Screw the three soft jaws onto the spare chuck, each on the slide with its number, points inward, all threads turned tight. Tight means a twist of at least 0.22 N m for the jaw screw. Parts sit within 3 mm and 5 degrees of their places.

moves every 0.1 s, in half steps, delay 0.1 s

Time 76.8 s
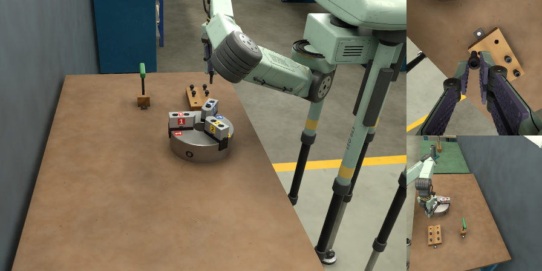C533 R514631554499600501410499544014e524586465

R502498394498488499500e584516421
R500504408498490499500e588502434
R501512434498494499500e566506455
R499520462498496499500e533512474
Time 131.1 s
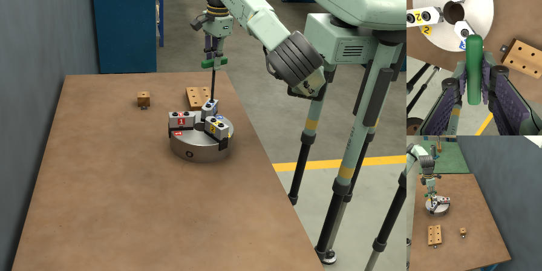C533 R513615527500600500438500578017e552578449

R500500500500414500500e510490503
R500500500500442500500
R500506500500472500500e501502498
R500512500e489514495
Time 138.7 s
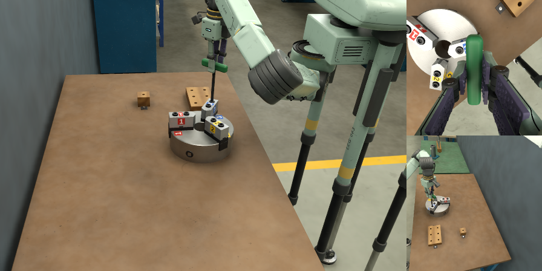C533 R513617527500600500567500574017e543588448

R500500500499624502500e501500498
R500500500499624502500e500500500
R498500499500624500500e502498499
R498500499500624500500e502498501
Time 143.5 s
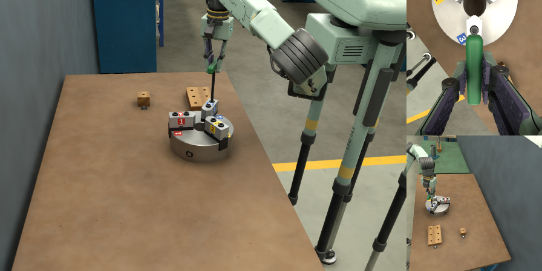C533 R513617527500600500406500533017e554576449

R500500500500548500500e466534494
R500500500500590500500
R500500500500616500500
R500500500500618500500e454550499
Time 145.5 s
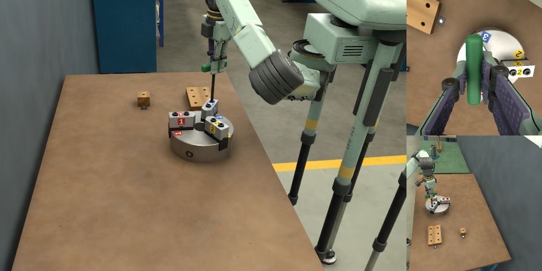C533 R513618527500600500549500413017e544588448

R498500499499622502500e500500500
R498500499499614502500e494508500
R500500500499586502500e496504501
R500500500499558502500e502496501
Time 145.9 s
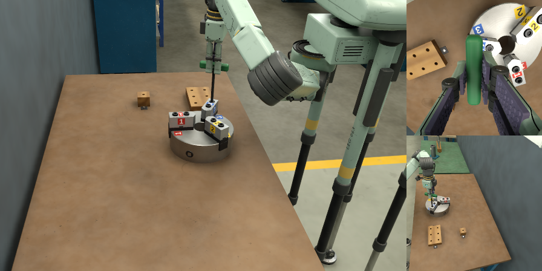C533 R513618527500600500469500405017e543589448

R500500500499542502500e498502499
R498500499499538502500
R498500499500532500500
R498500501500528500500
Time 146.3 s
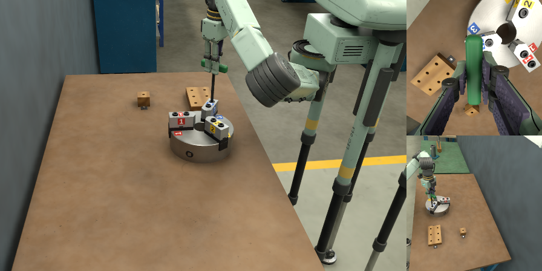C533 R513618527500600500443500418017e542590448

R500500500500518500500
hold
R500500500
R500500500500504500500
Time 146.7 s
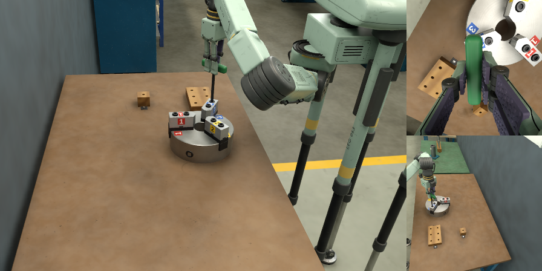C533 R513618527500600500435500424017e540592448

hold
R499498502500502500500
R499488502500494500500
R498476499500478500500e516472503
R500470500500440500500e541444502
R501478498499400502500e566424501
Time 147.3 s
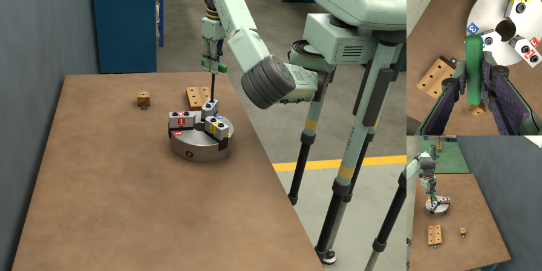C533 R513616527501600500440500420017e540590449

R499492498499380502500
R497498495502378501500e548460502
R497500491502374501500e523488499
R497500489502376501500e506506493
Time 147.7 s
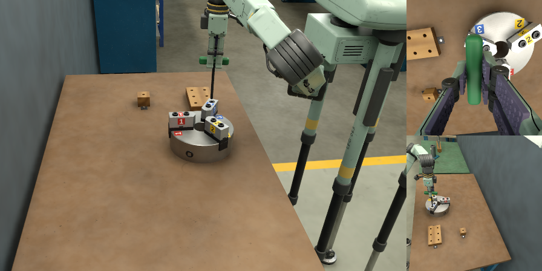C533 R513613526500600500514500401017e553577450

R497500489500376500500e506502495
R495500488500376500500e511498497
R494500486500376500500e515496498
R494498486500374500500e512500495
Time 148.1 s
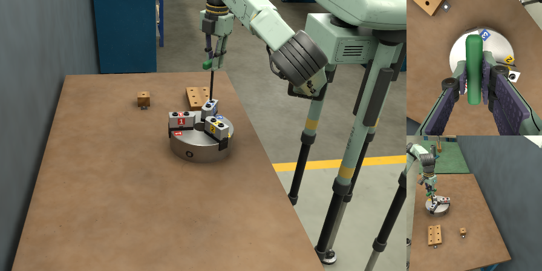C533 R512613524500600500585500448017e555577449

R496498486500376500500e508504494
R496500486500376500500e508502494
R495500488500378500500e509500497
R497500491500378500500e506502495
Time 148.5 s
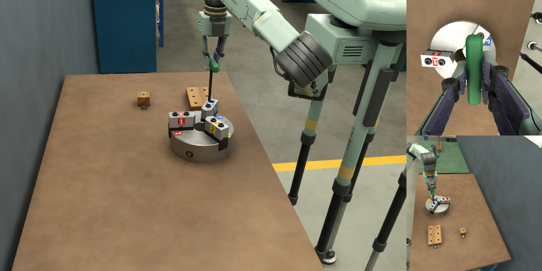C533 R511613521500600500594500534017e557577448

R497500491500376500500e505502497
R498500493500374500500e509496498
R499500496500376500500e504498499
R499498498500376500500e502498501
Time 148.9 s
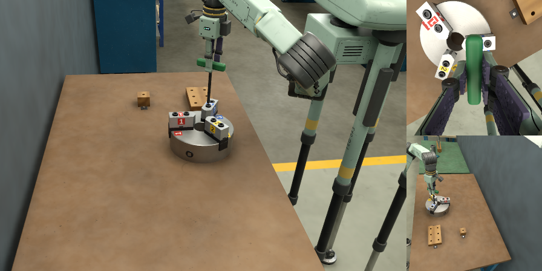C533 R510613519500600500533500595017e558577447

R498502499500376500500e498502499
R500506500500384500500e502498501
R502506501500428500500e502498501
R500502500500468500500
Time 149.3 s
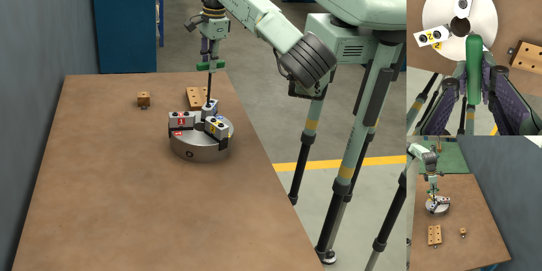C533 R510614519500600500450500586017e559577447

hold
hold
R502506501
R502512501
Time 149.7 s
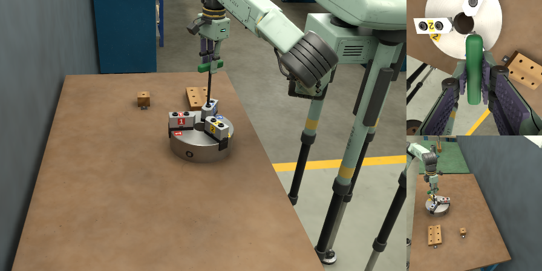C533 R510614519500600500438500578017e559577447

R500510500
R500504500
hold
hold
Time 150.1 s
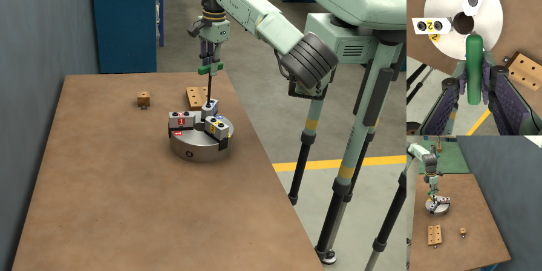C533 R510616519500600500438500579017e559577447

R500500500500546500500
R500500500500592500500
R500500500500614500500
R500500500500618500500e462544495
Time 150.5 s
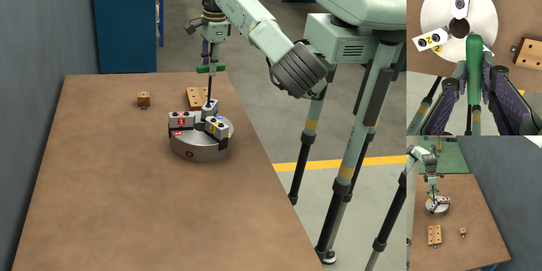C533 R510616519500600500476500597017e554582445

R500500500500614500500e492512498
R500500500500616500500e501502498
R500500500500616500500e498504499
R500500500500616500500e500500500
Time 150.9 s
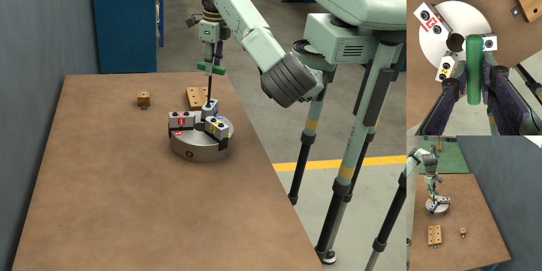C533 R510616519500600500555500583017e550588445

R500500500500616500500e507496498
R500500500500618500500e506494500
R500500500500616500500e500502500
R498500499500618500500e500500500
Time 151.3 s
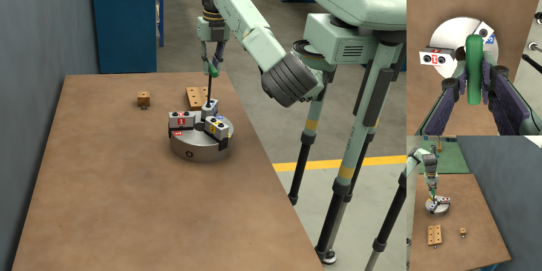C533 R510616519500600500599500516017e550588445

R498500499500618500500e502498499
R500500500500616500500e498502499
R500500500499616502500e496506499
R500500500499616502500e500500500
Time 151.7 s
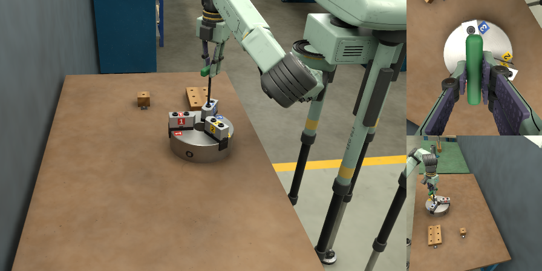C533 R510616519500600500578500437017e550588445

R498500499500618500500e506494500
R498500499500616500500e502498501
R498500499499614502500e498502501
R500500500499618502500e500500500
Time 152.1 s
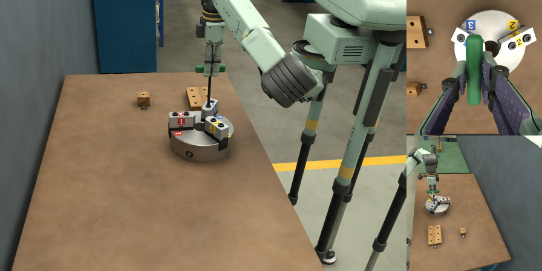C533 R510616519500600500505500400017e550588445

R500500500499616502500e481520501
R499500502499608502500e483518501
R498494501500562500500e497498503
R500486500500504500500
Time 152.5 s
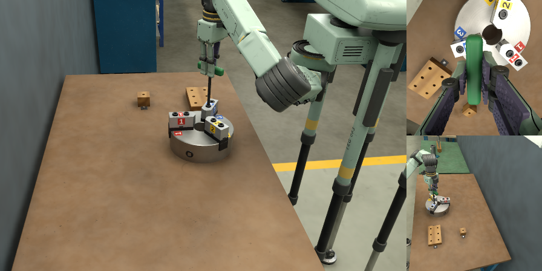C533 R510616519500600500434500425017e547591445

R500486500499446502500
R501494498499406502500
R500500500502386501500
R502500501502384501500e538462505
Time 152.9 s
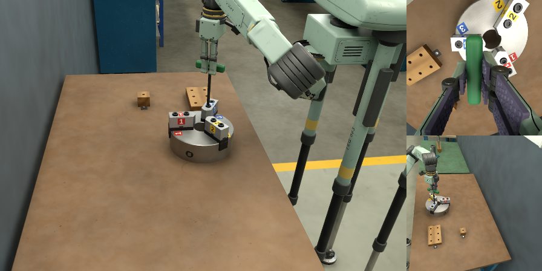C533 R510614519500600499472499404017e553583446

R500500500502382501500e516484503
R500500500502382501500e500502500
R501500498500384500500e498502499
R502498501500382500500e500498500
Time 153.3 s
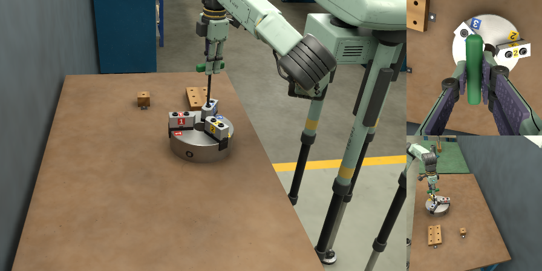C533 R510615519499600500553500415017e558578446

R502498501500382500500e498502499
R500500500500384500500e498504499
R500500500502382501500e502498501
R500500500500380500500e498500499
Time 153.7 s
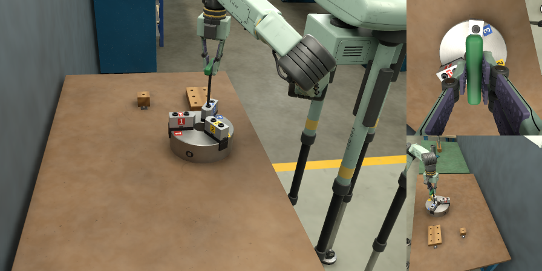C533 R510615519500600500599500483017e558578447

R502500501500382500500e498502499
R500500500500382500500e502498501
R500498500502384501500e500500500
R500498500502380501500e500500500
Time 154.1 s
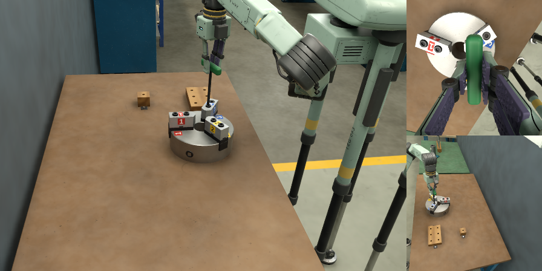C533 R510615519500600500578500562017e558578447

R499500502500380500500e502496501
R499500502500382500500e499498502
R500500500500384500500e498502501
R498500499500382500500e502498501
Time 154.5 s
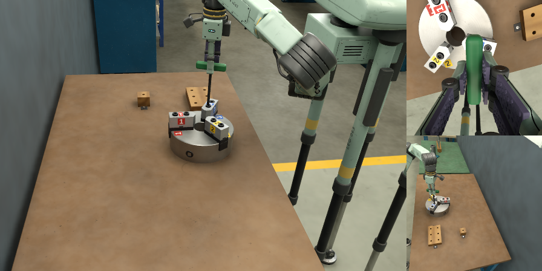C533 R510615519500600500505500600017e558578447

R498500499500380500500e502496501
R500498500500382500500e496504499
R500498500500382500500e496504499
R500500500500386500500e504496501
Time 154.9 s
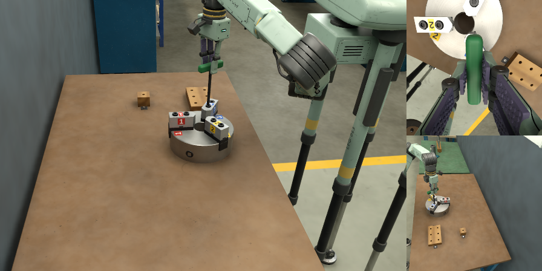C533 R510615519500600500429500570017e558578447

R500500500500412500500e500500500
R500500500500444500500e496504499
R500506500500472500500
R500512500500490500500
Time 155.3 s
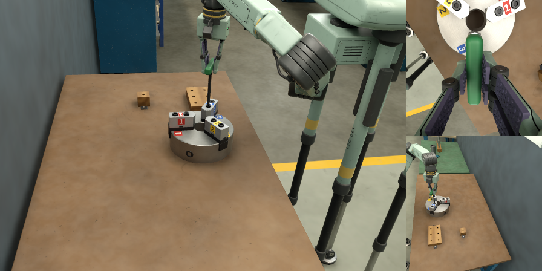C533 R510615519500600500402500521017e558578447

R500510500
hold
hold
R500500500
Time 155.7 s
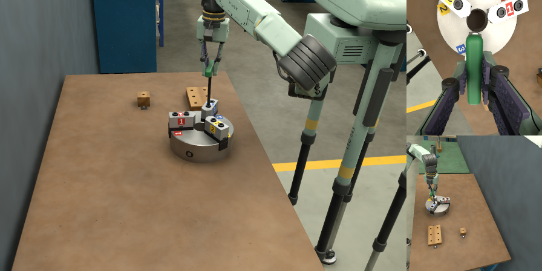C533 R510616519500600500402500520017e558578446

R500500500499508502500
R500500500499548502500
R500500500500594500500e445560490
R500500500500620500500e448556493
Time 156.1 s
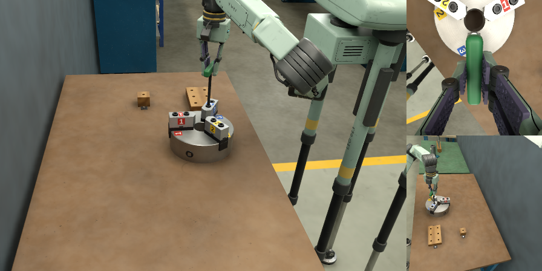C533 R510616519499600500409500541017e557580446

R500500500500622500500e471530498
R500500500500622500500e496506499
R500500500500622500500e502500501
R500500500500624500500e500502500
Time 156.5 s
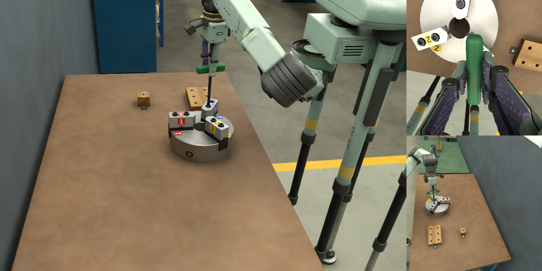C533 R510616519500600500474500597017e550588445

R500500500500622500500e502498499
R500500500499622502500e502500499
R501500498499622502500e506496500
R501500498500622500500e502500499
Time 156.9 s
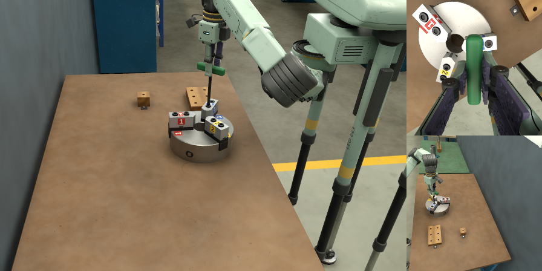C533 R510617519500600500558500582017e550588445

R500500500500624500500e496504499
R500500500498622499500e500498500
R500500500498624499500e500498500
R499500498500622500500e498504499
